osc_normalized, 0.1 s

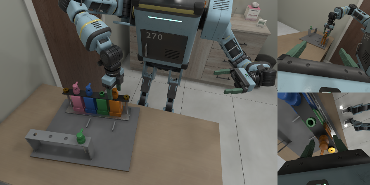R 470 -148 961, 0 0 -100, -98 18 -1, 62. L 331 323 1052, 38 -92 -7, -92 -39 8, 110. Base. Camera 1041 139 1560, -70 -20 -69, -30 95 3

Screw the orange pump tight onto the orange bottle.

[-0.001, 0.004, -0.002, 0.000, 0.000, 0.000, -0.24, 0.000, 0.000, 0.000, 0.000, 0.000, 0.000, -1.00, 0.000, 0.000, 0.000]
